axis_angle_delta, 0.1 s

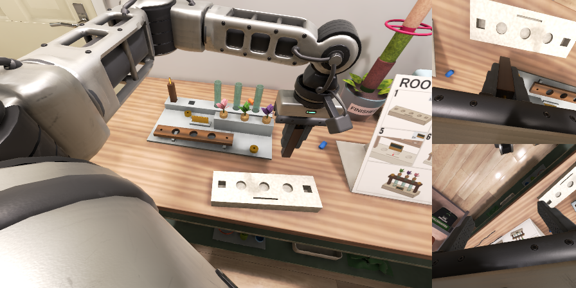R 296 -170 321, 0 0 -100, 0 100 0, 110. L 436 107 152, 0 0 -100, -57 82 0, 19. Base. Head 40 49. Camera 100 50 483, 50 42 -76, 64 -77 0

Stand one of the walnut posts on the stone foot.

right position: 0.0 0.0 0.1; rotation: 0.82 -0.52 0.23 0.1
left position: -0.2 -5.5 -1.6; rotation: -0.27 -0.24 0.93 1.6; gripper: 1.0
base: 0.0 0.0 0.0
